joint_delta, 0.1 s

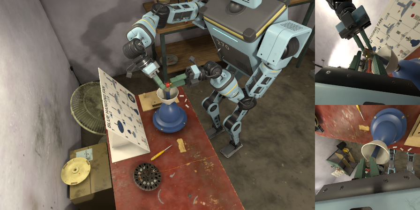R joints 132 5 -105 48 -34 81 45, 585 43 1039, -27 53 -81, -18 -85 -50, 13. L joints 39 -6 -30 132 -22 -57 119, 533 55 1037, 98 -21 0, -6 -27 -96, 35. Torso joints 392. Camera 958 695 1733, -31 -60 -74, -83 54 -9

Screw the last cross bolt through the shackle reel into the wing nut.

R500500500500500500500487 L500500500500500500500465
